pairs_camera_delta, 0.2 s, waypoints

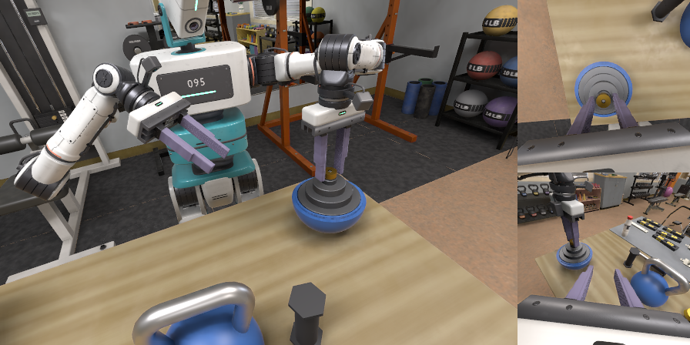R -89 -30 545, 79 61 1, -41 54 -74, 50. L 167 -3 625, 9 83 56, -89 32 -33, 43. Base. Camera 506, -9 -83 -55

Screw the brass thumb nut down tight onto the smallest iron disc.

R: position x=+0 y=+0 z=+0 | L: position x=+0 y=+0 z=+0 rotation rx=-2.3 ry=-22.1 rz=-14.8 | base forward=+0 left=+0 turn_left=+0.0
